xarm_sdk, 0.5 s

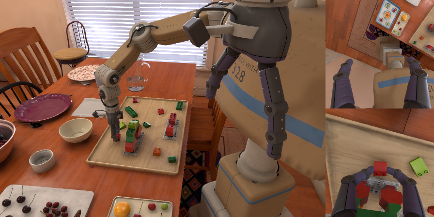R 416 -424 44, 0 0 -100, -32 -95 0, 25, tips 0 -20 145, 0 21 146. L 280 162 513, 0 0 -100, 0 -100 0, 126, tips 0 75 146, 0 -74 147. Base. Camera 468 371 695, -28 -79 -55, -94 34 -1
right.set_servo_cartesian([416.1, -423.9, 44.2, 179.9, -0.3, -18.9])
right.set_gripper_position(167)
right.move_thumb(0.0, -19.9, 145.1)
right.move_index(0.0, 21.5, 145.9)
left.set_servo_cartesian([280.2, 162.4, 512.9, -179.9, 0.1, 0.0])
left.set_gripper_position(850)
left.move_thumb(0.0, 74.5, 146.0)
left.move_index(0.0, -74.0, 146.6)
base.move(0.0, 0.0, 0.0)

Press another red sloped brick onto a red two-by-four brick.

right.set_servo_cartesian([332.7, -500.1, 73.0, 180.0, 0.1, -51.1])
right.set_gripper_position(68)
right.move_thumb(0.0, 5.5, 133.0)
right.move_index(0.0, -17.3, 125.9)
left.set_servo_cartesian([279.8, 161.9, 513.1, -179.9, 0.1, 0.0])
base.move(0.1, 0.0, 0.0)
